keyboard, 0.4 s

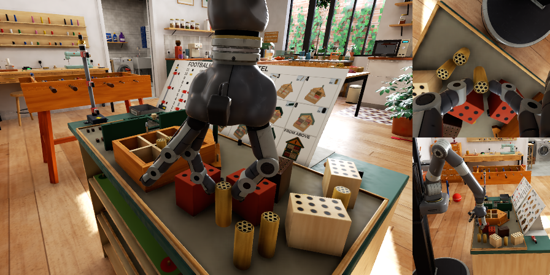R 27 187 287, -4 100 1, -96 -4 29, 22, tips 0 -24 176, 30 112 167, 0 21 178, -30 111 168. Camera 309, 0 36 93, 100 0 0

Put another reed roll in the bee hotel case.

> a15 r66 w30 q12 x15 index 0 -2 2 ring 0 -1 1
